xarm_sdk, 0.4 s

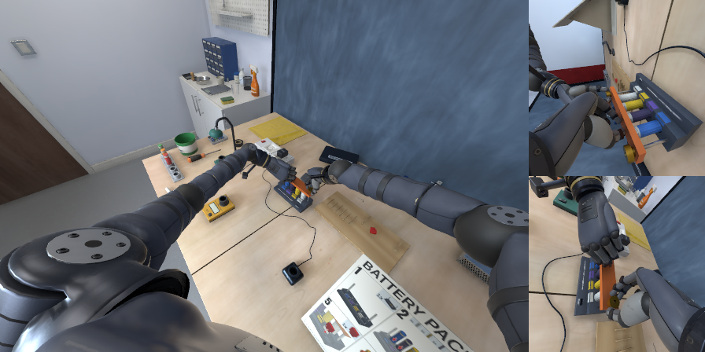R 634 100 119, 0 0 -100, 77 64 0, 20, tips 15 28 125, 24 62 126, 7 63 126, -10 41 66, -21 39 59. L 669 200 112, 70 -40 -60, 49 87 -1, 1, tips 15 -35 124, 16 -59 125, 7 -43 74, -9 -40 66, -22 -39 60. Base. Head 29 46. Camera 118 38 688, 62 33 -71, 48 -88 0
right.set_servo_cartesian([634.1, 99.8, 119.4, -179.9, -0.1, 129.5])
right.set_gripper_position(174)
right.move_thumb(14.9, 27.7, 124.8)
right.move_index(23.7, 62.2, 125.8)
right.move_middle(6.6, 62.5, 125.8)
right.move_ring(-10.0, 40.6, 65.9)
right.move_little(-21.1, 39.2, 59.3)
left.set_servo_cartesian([669.5, 200.1, 112.2, -179.0, 53.4, 151.4])
left.set_gripper_position(12)
left.move_thumb(14.7, -34.8, 124.1)
left.move_index(15.7, -58.9, 125.4)
left.move_middle(6.7, -43.3, 73.8)
left.move_ring(-9.5, -39.8, 66.4)
left.move_little(-21.5, -38.9, 59.8)
base.move(0.0, 0.0, 0.0)
head.move(28.5, 45.7)

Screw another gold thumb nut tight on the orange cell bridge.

right.set_servo_cartesian([635.3, 99.2, 117.5, -179.8, -0.1, 125.3])
right.set_gripper_position(9)
right.move_thumb(18.9, 61.5, 111.5)
right.move_index(21.7, 47.7, 119.6)
right.move_middle(5.4, 48.6, 117.9)
right.move_ring(-10.0, 40.6, 61.8)
right.move_little(-20.2, 39.2, 55.8)
left.set_servo_cartesian([668.0, 201.5, 97.9, -179.9, 52.0, 150.6])
left.set_gripper_position(16)
left.move_thumb(14.6, -34.9, 124.8)
left.move_index(16.8, -59.3, 125.9)
left.move_middle(6.7, -43.2, 73.8)
left.move_ring(-9.5, -39.9, 66.0)
left.move_little(-21.3, -38.9, 59.1)
